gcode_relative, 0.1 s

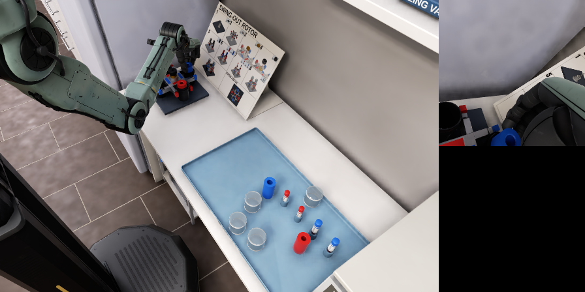R 616 393 114, 3 2 -100, 81 59 4, 29, tips 19 31 149, 31 79 150, 8 79 150, -14 51 67. Base. Camera 91 -565 949, 36 51 -79, 81 -59 -2

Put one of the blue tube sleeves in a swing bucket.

G91 G1 X0.1 Y0.0 Z-3.1 A0.0 B0.0 C0.0 S13.8
